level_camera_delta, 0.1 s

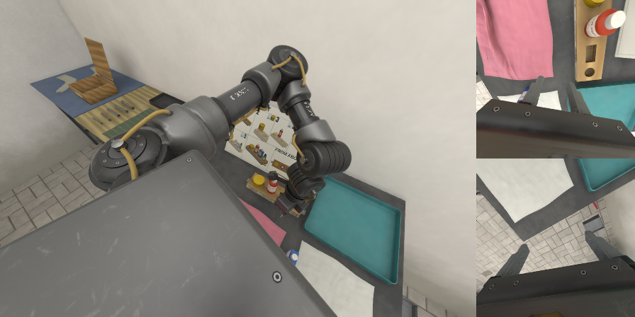R 467 513 -132, 0 100 0, 79 0 62, 110. L 170 554 215, 0 100 0, 82 0 58, 46. Base. Camera 713, 0 78 63, 100 0 0

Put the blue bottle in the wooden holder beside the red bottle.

R500500500 L504502460499537500500 B500500500
